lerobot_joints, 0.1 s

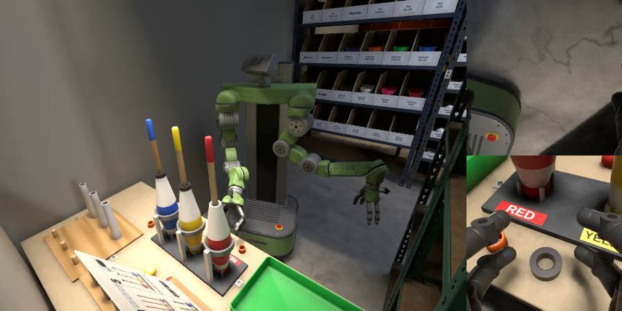R joints -26 -13 49 85 -2 -71 130, 640 -14 666, 90 8 -43, 9 -100 0, 55, tips 19 -36 147, 18 35 146, -18 36 147, -18 -35 147. L joints 74 -29 83 53 128 137 -106, 187 561 513, 0 0 -100, 94 33 0, 126, tips 18 74 147, 18 -74 147, -18 -74 147, -18 74 147. Torso joints 339. Base. Camera 1274 258 1341, -84 -31 -45, -32 95 -5
{"right_j1.pos": -26.0, "right_j2.pos": -12.5, "right_j3.pos": 49.0, "right_j4.pos": 85.0, "right_j5.pos": -2.1, "right_j6.pos": -71.2, "right_j7.pos": 130.2, "right_grip.pos": 44, "right_thumb_x.pos": 18.6, "right_thumb_y.pos": -35.9, "right_thumb_z.pos": 146.7, "right_index_x.pos": 18.4, "right_index_y.pos": 35.5, "right_index_z.pos": 146.5, "right_middle_x.pos": -18.4, "right_middle_y.pos": 36.1, "right_middle_z.pos": 146.8, "right_ring_x.pos": -18.4, "right_ring_y.pos": -35.3, "right_ring_z.pos": 146.8, "left_j1.pos": 73.8, "left_j2.pos": -28.7, "left_j3.pos": 83.0, "left_j4.pos": 52.9, "left_j5.pos": 128.5, "left_j6.pos": 137.0, "left_j7.pos": -106.4, "left_grip.pos": 100, "left_thumb_x.pos": 18.4, "left_thumb_y.pos": 74.0, "left_thumb_z.pos": 146.6, "left_index_x.pos": 18.4, "left_index_y.pos": -74.1, "left_index_z.pos": 146.5, "left_middle_x.pos": -18.4, "left_middle_y.pos": -74.1, "left_middle_z.pos": 146.5, "left_ring_x.pos": -18.4, "left_ring_y.pos": 74.1, "left_ring_z.pos": 146.5, "t1.pos": 339.2, "forward.pos": 0.0, "left.pos": 0.0, "turn_left.pos": 0.0}

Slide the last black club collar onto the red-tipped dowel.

{"right_j1.pos": -25.9, "right_j2.pos": -12.3, "right_j3.pos": 48.3, "right_j4.pos": 84.5, "right_j5.pos": -2.6, "right_j6.pos": -70.1, "right_j7.pos": 130.2, "right_grip.pos": 42, "right_thumb_x.pos": 18.6, "right_thumb_y.pos": -33.8, "right_thumb_z.pos": 146.7, "right_index_x.pos": 18.4, "right_index_y.pos": 32.5, "right_index_z.pos": 146.5, "right_middle_x.pos": -18.4, "right_middle_y.pos": 33.1, "right_middle_z.pos": 146.8, "right_ring_x.pos": -18.4, "right_ring_y.pos": -32.3, "right_ring_z.pos": 146.8, "left_j1.pos": 73.8, "left_j2.pos": -28.7, "left_j3.pos": 83.0, "left_j4.pos": 52.9, "left_j5.pos": 128.5, "left_j6.pos": 137.0, "left_j7.pos": -106.4, "left_grip.pos": 100, "left_thumb_x.pos": 18.4, "left_thumb_y.pos": 74.0, "left_thumb_z.pos": 146.6, "left_index_x.pos": 18.4, "left_index_y.pos": -74.1, "left_index_z.pos": 146.5, "left_middle_x.pos": -18.4, "left_middle_y.pos": -74.1, "left_middle_z.pos": 146.5, "left_ring_x.pos": -18.4, "left_ring_y.pos": 74.1, "left_ring_z.pos": 146.5, "t1.pos": 339.2, "forward.pos": 0.1, "left.pos": -0.2, "turn_left.pos": 0.0}
